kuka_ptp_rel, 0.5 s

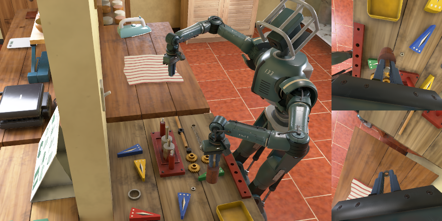R joints 113 54 -112 87 -77 87 -102, 505 -334 219, 0 0 -100, 74 67 0, 16. L joints 90 66 -90 102 89 -90 -55, 452 348 152, 1 1 -100, 100 -1 0, 16. Torso joints 410. Base. Camera 876 1459 1269, -15 -80 -58, -98 18 1

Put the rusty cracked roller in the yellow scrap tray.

R: PTP_REL {A1 0.14, A2 -0.02, A3 0.06, A4 -0.10, A5 0.09, A6 0.19, A7 -0.07}
R: GRIP(0.1)
L: PTP_REL {A1 -0.09, A2 12.51, A3 -0.22, A4 -6.62, A5 0.00, A6 0.02, A7 -18.68}
L: GRIP(0.0)
SET_torso({t1 -1.7})
